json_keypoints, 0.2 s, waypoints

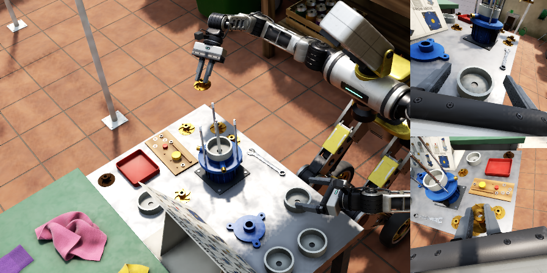R 470 -385 217, 70 32 -64, 41 -91 0, 21. L 482 140 70, 36 -88 -31, -93 -37 0, 100. Base. Camera 1283 850 1438, -38 -59 -71, -78 62 -10
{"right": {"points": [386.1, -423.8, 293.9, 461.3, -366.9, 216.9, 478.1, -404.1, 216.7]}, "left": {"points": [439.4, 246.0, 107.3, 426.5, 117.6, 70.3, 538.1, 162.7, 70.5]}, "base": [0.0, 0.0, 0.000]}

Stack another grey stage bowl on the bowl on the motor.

{"right": {"points": [397.3, -390.4, 336.4, 480.6, -349.7, 259.6, 487.5, -368.4, 259.7]}, "left": {"points": [439.4, 247.0, 106.5, 426.3, 118.6, 69.4, 537.9, 163.6, 69.5]}, "base": [-0.1, 0.0, 0.000]}
